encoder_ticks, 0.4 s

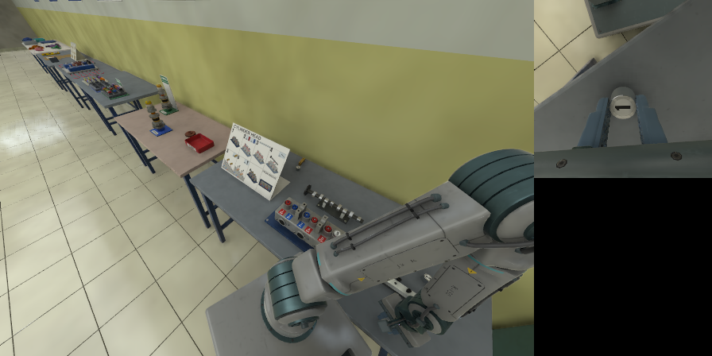R joints 109 35 -17 139 57 12 -80, -125 -266 42, 0 0 -100, 99 -17 0, 27. Torso joints 604. Base. Head -29 45. Camera -7 109 779, 62 -35 -70, -49 -87 0
3286,2449,1850,3633,2695,2183,1140,27,604,0,0,2048,1715,2555

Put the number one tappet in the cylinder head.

3031,2313,1641,3659,2462,2310,1271,0,604,0,0,2048,1716,2555
